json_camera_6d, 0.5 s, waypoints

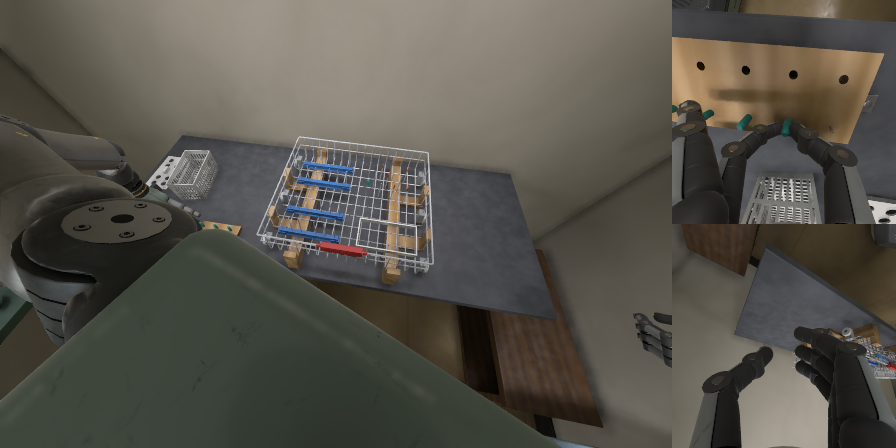R 617 194 429, -13 -13 98, -91 41 -7, 25, tips 0 -22 145, 23 20 147, 0 21 146, -23 20 147. L -599 -20 827, 11 54 83, -98 -9 18, 5, tips 0 14 145, 23 -93 137, 0 -8 146, -23 -95 136. Base. Camera 734, 0 -53 -85
{"right": {"position": [0.617, 0.194, 0.429], "rotation": [0.392, 0.904, 0.170, -0.911, 0.407, -0.067], "gripper": 0.025, "thumb": [0.000, -0.022, 0.145], "index": [0.023, 0.020, 0.147], "middle": [0.000, 0.021, 0.146], "ring": [-0.023, 0.020, 0.147]}, "left": {"position": [-0.599, -0.020, 0.827], "rotation": [-0.171, 0.837, -0.521, -0.980, -0.088, 0.180], "gripper": 0.005, "thumb": [0.000, 0.014, 0.145], "index": [0.023, -0.093, 0.137], "middle": [0.000, -0.008, 0.146], "ring": [-0.023, -0.095, 0.136]}, "base": [0.000, 0.000, 0.000]}

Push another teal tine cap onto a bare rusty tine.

{"right": {"position": [0.617, 0.194, 0.429], "rotation": [0.391, 0.904, 0.171, -0.911, 0.406, -0.068], "gripper": 0.025, "thumb": [0.000, -0.022, 0.145], "index": [0.023, 0.021, 0.146], "middle": [0.000, 0.020, 0.146], "ring": [-0.023, 0.021, 0.147]}, "left": {"position": [-0.600, -0.023, 0.822], "rotation": [-0.171, 0.837, -0.520, -0.980, -0.088, 0.181], "gripper": 0.000, "thumb": [0.000, 0.005, 0.141], "index": [0.023, -0.088, 0.140], "middle": [0.000, 0.003, 0.141], "ring": [-0.023, -0.089, 0.140]}, "base": [0.000, 0.000, 0.000]}
